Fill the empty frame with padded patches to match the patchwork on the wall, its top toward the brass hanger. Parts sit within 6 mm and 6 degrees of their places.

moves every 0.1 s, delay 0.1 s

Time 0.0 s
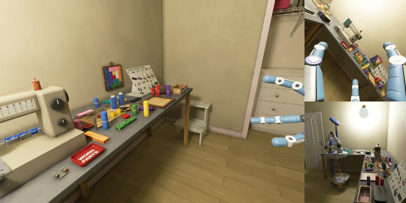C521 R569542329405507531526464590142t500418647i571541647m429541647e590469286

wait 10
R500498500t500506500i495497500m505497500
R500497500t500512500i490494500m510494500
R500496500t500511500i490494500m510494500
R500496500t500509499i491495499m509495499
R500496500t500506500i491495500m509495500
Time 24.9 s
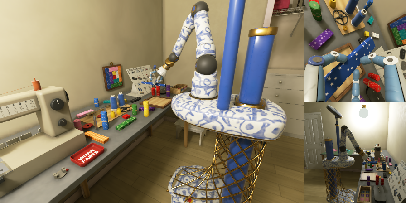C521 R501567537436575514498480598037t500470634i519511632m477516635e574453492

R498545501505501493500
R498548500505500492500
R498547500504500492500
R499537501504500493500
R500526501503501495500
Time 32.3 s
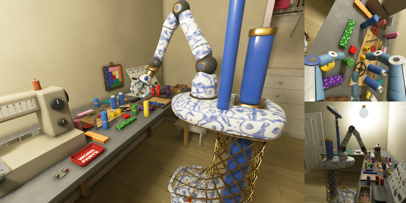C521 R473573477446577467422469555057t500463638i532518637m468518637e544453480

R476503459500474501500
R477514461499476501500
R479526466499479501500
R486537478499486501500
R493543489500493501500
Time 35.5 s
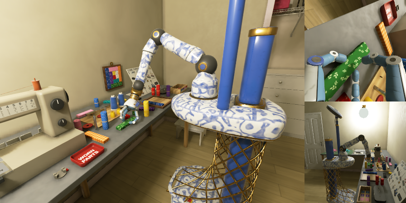C521 R456606449466577446406468513038t500469633i519511629m477516632e513485491

R500479500t500508496i501501503m503489497
R501464500t500506497i506504506m497489500
R501452500t500504497i507504505m495491501
R499447505500503499500t500503497i506504503m497493500e522459472
R498448512501508498500i505503502m500495499
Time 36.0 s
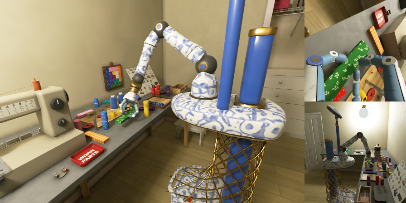C521 R457592449466577446406467513035t500469634i515509630m479515633e518473485

R496460522502515496500t500502498i504502501m501497498
R495481533502522494500t500501499
R494497539502526493500t500501500i502501501
R495504541502528493500m501498499
R496505541502528494500t500502500m502498499
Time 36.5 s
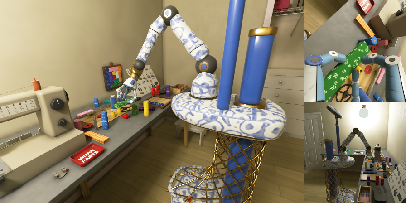C521 R454576463458582460412474541040t500468632i521512631m476514633e528460476

R498504541502528495500t500503499
R500504541502529496500m502497499
R502504541501530497500t500502499
R505504541500530498500
R507505541500529498500
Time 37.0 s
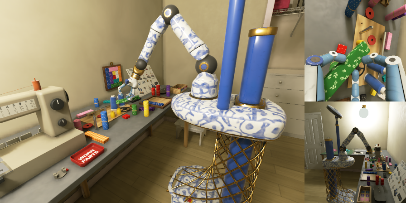C521 R454579486451586487444480580041t500468633i521512632m476514633e529459475

R510505539500529498500
R512505538500529498500
R515504538500529498500
R518504538500530499500
R521505535500530499500m502498499e509502517
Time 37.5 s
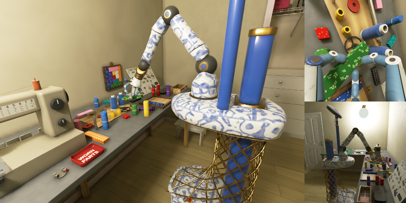C521 R460582508454588513493482598041t500468633i521512632m476514633e529460477

R524505534500529499500e509502517
R525504534501529499500e504502509
R527504531501529499500
R531504529501529499500
R534504528501529499500
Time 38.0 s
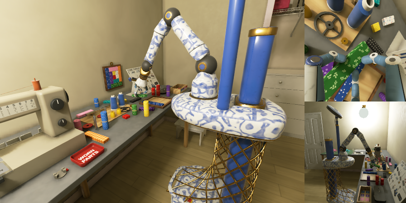C521 R473584527469588534545482587041t500468633i521512632m476514633e532461483

R535505525502529499500
R536505523503529499500
R538504522503529499500
R540504520504528498500
R542505518505528497500
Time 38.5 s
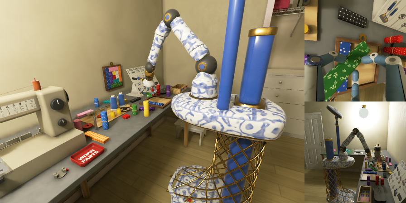C521 R493586541492587548584479551041t500468633i521512632m476514633e532462485

R543506516507528497500
R544507515508527496500
R544509514508525495500
R537513511507521495500
R525518507505514496500
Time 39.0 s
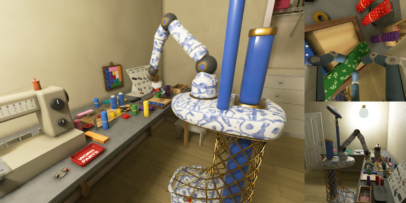C521 R518590549523580555596471501041t500468633i521512632m476514633e528467489

R513516504503507498500
R505508501501503499500
hold
hold
hold
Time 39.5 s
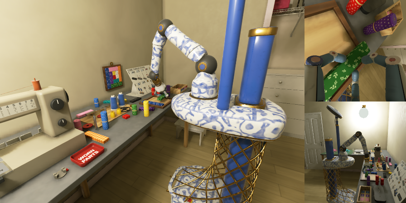C521 R525596551534577554594468486041t500468633i521512632m476514633e524473492

R506503495499500500500
R514506490499502501500
R517506487499503501500
R515507488
R510508493499501500500
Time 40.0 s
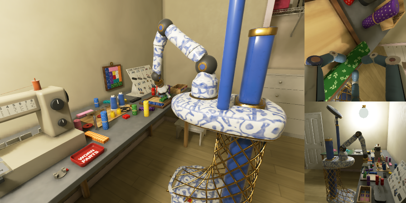C521 R531598547535578553594469484041t500468633i521512632m476514633e524472491

R504509497
R501507499
R499504499
R498501497
R496500495
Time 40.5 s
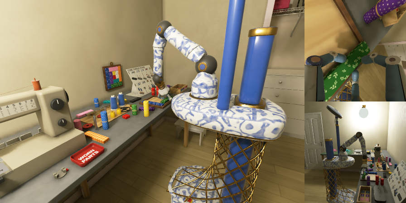C521 R532601546535578552594469484041t500468633i521512632m476514633e522475492

R497502496
R499504498499500501500
R500506500
R500506500
R500504500499500500500
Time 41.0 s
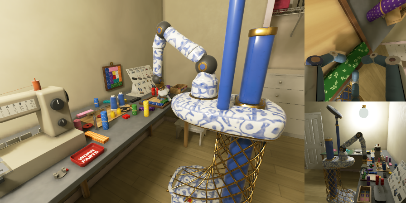C521 R531603544534579551594469484040t500468633i521512632m476514633e521475492

R501502500
R503501498
R505500497
R504500497
hold
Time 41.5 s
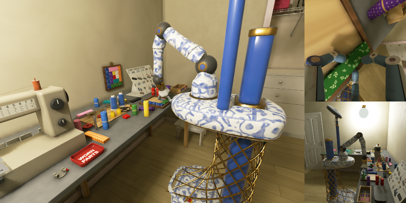C521 R532604543534579551594469485041t500468633i521512632m476514633e521476493

Rm501498499
R501500500t500501500
hold
Rm501499499
Rm500499500
R500499500t500500501m499500500
Rt500499501i501501500m499501500
R500498500t500498503i502501500m498501500
R500497500t500496504i503502500m497502500
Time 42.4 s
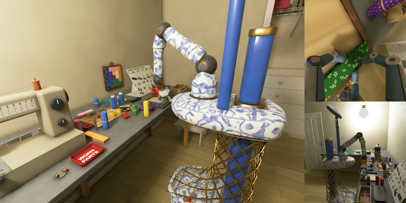C521 R533604543534579551594469485041t500468633i522512632m475514633e521476492

R500496500i507504503m494503503
R500494500i507504504m495503503
R500492499t500501498
R497487496t500502498
R494482491
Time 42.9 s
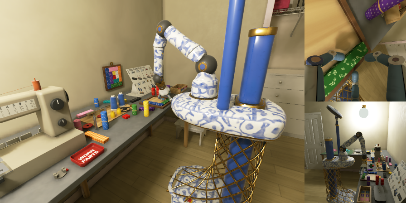C521 R533601543534579551594469484054t500464637i529517636m470518636e522474491

R490480485
R489483483t500499501
R492490489
hold
hold
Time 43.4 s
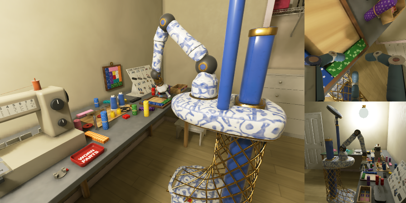C521 R528593537534579551594469485054t500465636i530517636m469518636e526467486

R500500500
R500497500i502501502m499500502
R500486500
R500473499
R497460495500498500500t500499501
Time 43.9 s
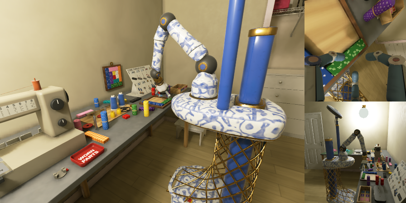C521 R528591537534579551594469484056t500465636i531518637m469518637e527465485

R493454488500495500500
R484462476500491500500t500499501
R476476465499487500500
R471490458499484500500
R469498456499483500500
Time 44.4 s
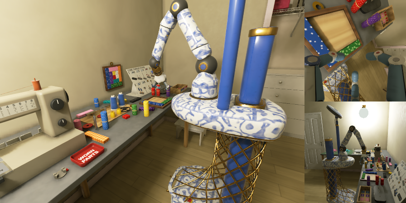C521 R521572527527579554595470497057t500464638i532518638m468518638e540452472

R468501455499482500500
R469502455499482500500
R469502455499483501500
R470502456498483500500
R470501457498483500500
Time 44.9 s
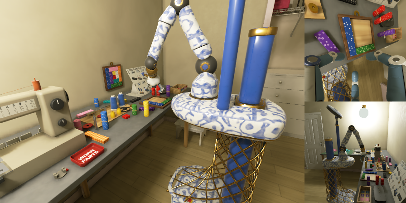C521 R504571503508580560591470528057t500464638i532518638m468518638e539450462

R470501457499483500500
R471501458499483500500
R471501459498483500500
R471501459498483500500
R471502458499483500500
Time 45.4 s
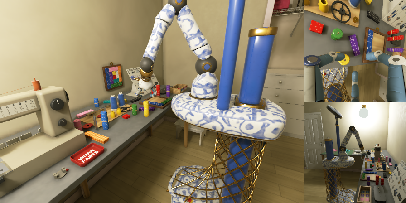C521 R487572480490581558578470556057t500464638i532518638m468518638e534451456

R470502457499483500500
R469501457499482500500
R469501456498482500500
R469501456498482500500
R468501456499482501500
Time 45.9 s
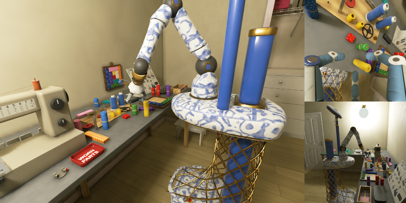C521 R470573457473582550555471578057t500464638i532518638m468518638e527455451

R468501457499482501500
R469501457499482500500
R469501457499482500500
R468504457499483500500
R466509460499484500500
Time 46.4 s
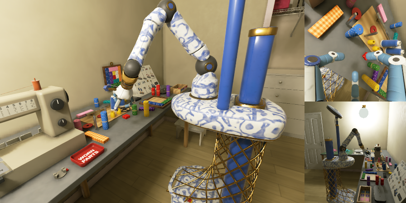C521 R453574433459583538527472592057t500464638i532518638m468518638e519461446

R465518467499487500500
R465528474499490500500
R466536482
R469539489499498501500
R475534494
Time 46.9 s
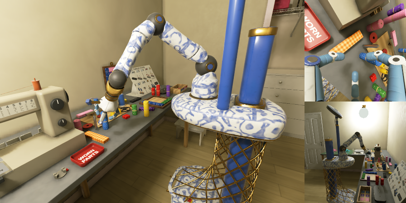C521 R434585416454584528508472596057t500464638i532518638m468518638e505477440

R483525497500499501500
R491514500
hold
hold
hold
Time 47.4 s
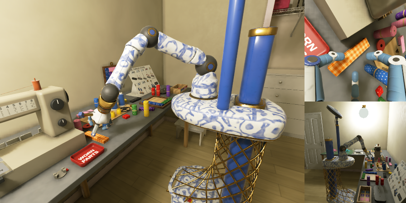C521 R426597414453584528507472596057t500464638i532518638m468518638e499488437

R493504503
R486510506499500500500
R484515508
R485516507
R490515505
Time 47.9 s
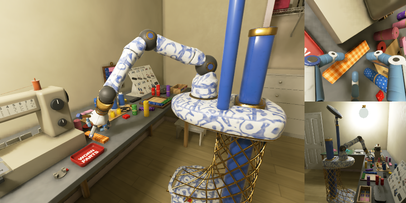C521 R421601416453584527507473596057t500464638i532518638m468518638e497493438

R495513503
R499508501
hold
hold
R500499501
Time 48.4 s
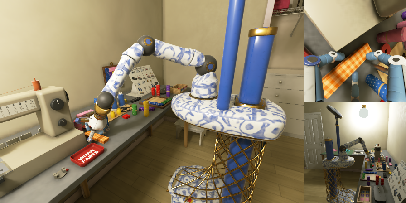C521 R419606417453584527507473596057t500464638i532518638m468518638e495498438

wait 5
Rt500504496i496497495m504498495
Rt500505495
Ri496498496m504498496
Ri497499498m503498498
hold
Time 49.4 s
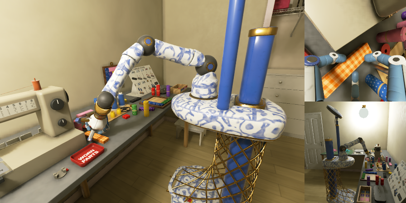C521 R419606418453584527507473596048t500468633i528516633m472516633e495498438

Rt500501500
Rm501500500
Rt500502501i494497498m506497498
Rt500501500i499499500m501500500
Ri497498498m504498498
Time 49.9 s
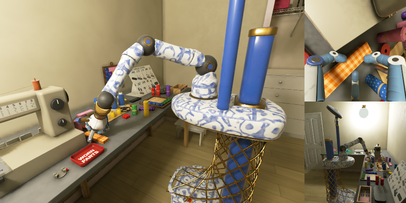C521 R419606418453584527507473596043t500469633i525515632m475515633e495498438

Rt500506497i494496497m508494496
Rt500509495i490494494m511492493
R500494500t500508496i492496496m509492494
R500484500i497498499m507491496
R501476500t500505497i502501502m503491498
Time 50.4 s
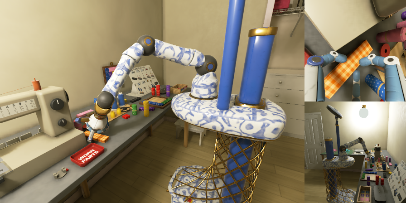C521 R419605418453584527507473596034t500470633i515509627m479517631e495497438

R501473500t500504498i505503504m500492499
R500472500t500503498i505503503m499493499
R500472500t500502499i505503503m500495499
R500472500m500496499
R500473500i502501501m502497499
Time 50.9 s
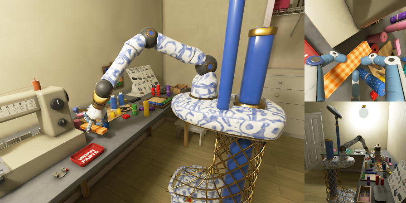C521 R419591418452584527507473596039t500469633i520511631m476515633e499488441

R500473501t500503498m503496498
R500472500t500504498i499499499
R501473501
R501473503
R503472506t500503499
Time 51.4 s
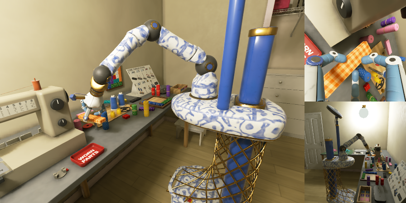C521 R419577418453584527507473596040t500469632i521512631m475515633e503480444

R507472512
R513475521
R520481533
R525489542
R527497545500501500500
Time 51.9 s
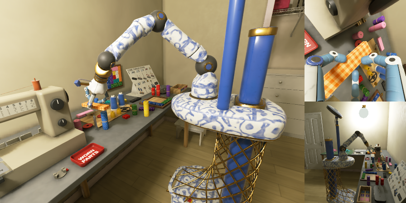C521 R424563427452584527507473596040t500469633i521512631m475515633e511469451

R528502546
R528504547500501499500
R528504548
R528504547500501499500
R529504546
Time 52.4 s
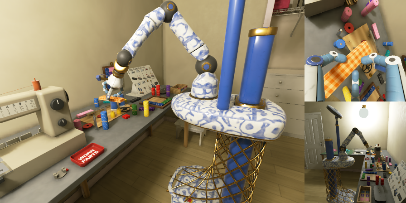C521 R439564452452584527507473596040t500469633i521512631m475515633e525458460

R529504546
R528504547i500501500m503495498
R528504547500501500500
R528504547
R528503546501501499500
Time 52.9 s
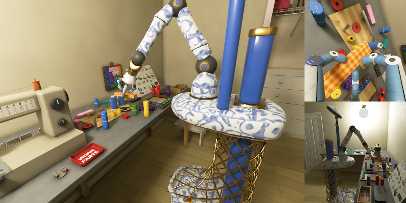C521 R455566477453584527508474596040t500469633i520512631m475514633e537451466

R528503547
R528504547
R528504547500501500500
R529505546
R529504546
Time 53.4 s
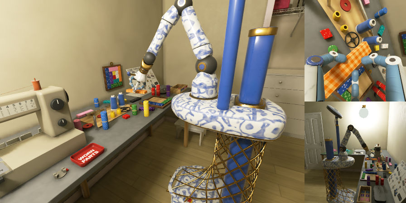C521 R470568502453584528509473596040t500469633i520512631m475514633e546449472

R528504547501501499500i500499500m503495497
R528504547
R528504546500501500500
R528503547
R529503547t500504498m504495497
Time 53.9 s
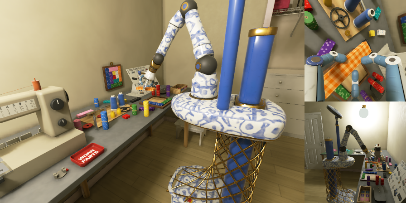C521 R485570527454584529510473596040t500469633i521512631m475514633e557452486

R528504546i499500499
R528505546
R526510545501501500500
R525519542m505494497
R520531533t500505498
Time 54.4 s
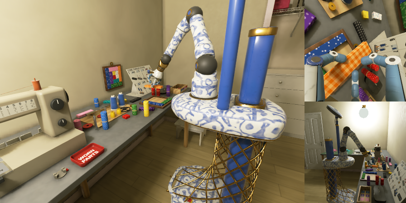C521 R501573551454584529511473596040t500469633i520512630m475514633e569458499

R513542520
R506543509500501500500
R502536503
R500523500
R500510499
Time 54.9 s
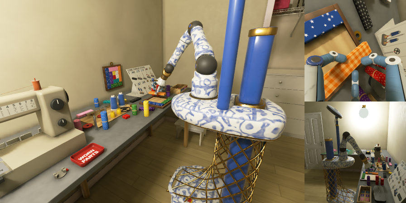C521 R507593561454584529512473596040t500469633i520512630m475514633e576474516

hold
hold
hold
R505503508
R511506515501501501500
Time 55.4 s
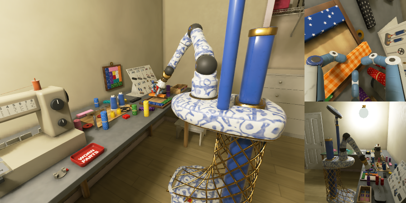C521 R507595561454584530512473595040t500469633i520512630m475514633e576476518

R514507518501501502500
R513507517501501502500
R508508510
R503508503
R500506500
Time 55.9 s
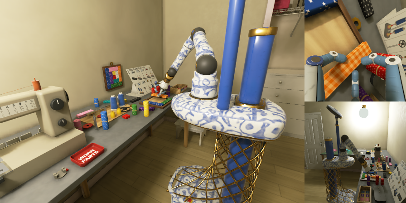C521 R513599569453583531514472595040t500469633i520512630m475514633e583482521

R500504500
R503502498
R506501496
R505502497
R502504499499500500500
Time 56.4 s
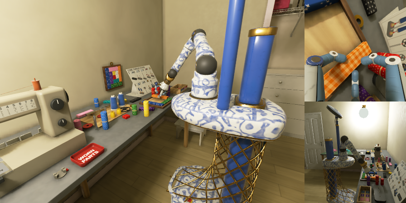C521 R514601568453582532514472595039t500469633i520512630m475514633e584484522

R500506500499500499500
R500506500
R500504499t500504498m503493497
R501502500
R502501502
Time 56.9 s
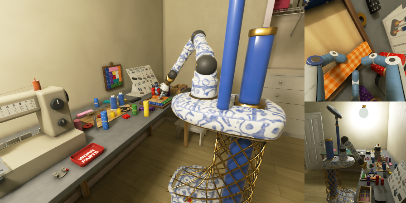C521 R514604568454583531514472595039t500469633i520512630m476515632e584486523

R503501505
hold
R501500501500500499500
R501500501
hold
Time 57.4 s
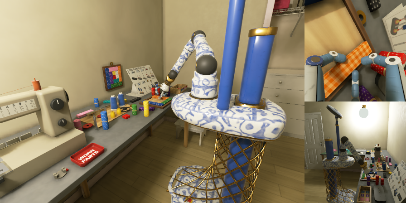C521 R515604569454583531513472595040t500468633i520512630m476514632e584486523

Rt500504499m502496499
R501499501t500501499m501499499
Rt500500501m499500500
R501498500t500499501i501501500m499501500
Rt500498503i502501500m498502500
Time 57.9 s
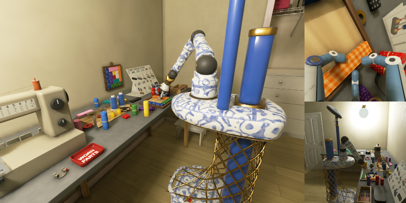C521 R515604569454584531514472595040t500468633i520512630m475514632e583486523

R500497500t500496504i503502500m497502500
R499496500t500497504i506503503m495503504
R500494500t500499500i508504505
R500492500t500502498i507504505
R501488499
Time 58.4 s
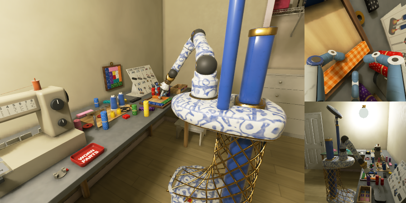C521 R516602570454583531514472595052t500464637i527515634m470517636e583484522

R502482498t500501499i502501502
R504474497
R506468496
R508465495t500499501
R508464495
